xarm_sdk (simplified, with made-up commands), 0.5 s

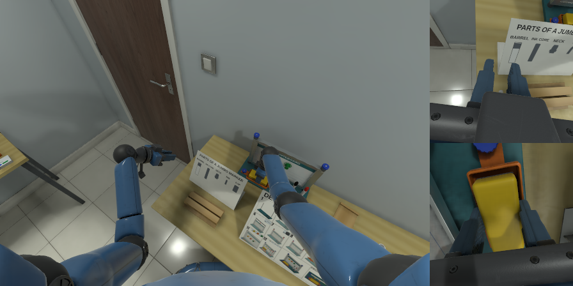R 584 -250 49, 0 0 -100, -83 55 0, 47. L 587 203 257, 46 -54 -70, -70 -71 9, 22. Base. Head 0 52. Camera 106 0 957, 62 0 -78, 0 -100 0
right.set_servo_cartesian([583.9, -250.1, 48.8, -180.0, 0.3, -123.4])
right.set_gripper_position(427)
left.set_servo_cartesian([587.2, 203.4, 257.1, 173.1, -45.0, -39.8])
left.set_gripper_position(200)
base.move(0.0, 0.0, 0.0)
head.move(-0.1, 51.6)

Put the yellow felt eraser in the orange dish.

right.set_gripper_position(563)
left.set_gripper_position(196)
base.move(0.1, -0.1, 0.0)
head.move(0.0, 51.7)
